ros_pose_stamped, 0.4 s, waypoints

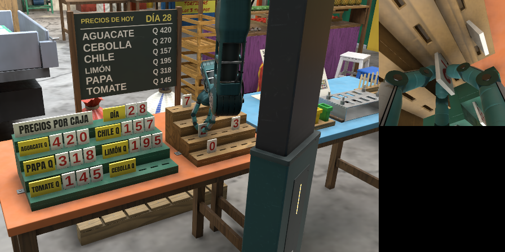R 303 -214 106, 11 24 -97, -12 97 23, 13, tips 0 -14 152, 14 8 152, -13 8 152. Base. Camera -473 965 709, 53 -75 -39, -81 -59 2
pose: {position: {x: 0.3030, y: -0.2142, z: 0.1063}, orientation: {x: -0.055, y: 0.990, z: 0.117, w: 0.060}}
gripper: {position: 0.0134}
thumb: {thumb_x: 0.0000, thumb_y: -0.0136, thumb_z: 0.1524}
index: {index_x: 0.0138, index_y: 0.0080, index_z: 0.1524}
middle: {middle_x: -0.0135, middle_y: 0.0078, middle_z: 0.1523}
base: {forward: 0.0000, left: 0.0000, turn_left: 0.000}

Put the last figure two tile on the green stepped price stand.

pose: {position: {x: 0.3028, y: -0.2140, z: 0.1123}, orientation: {x: -0.055, y: 0.990, z: 0.117, w: 0.060}}
gripper: {position: 0.0059}
thumb: {thumb_x: 0.0000, thumb_y: -0.0121, thumb_z: 0.1527}
index: {index_x: 0.0120, index_y: 0.0075, index_z: 0.1526}
middle: {middle_x: -0.0076, middle_y: 0.0037, middle_z: 0.1525}
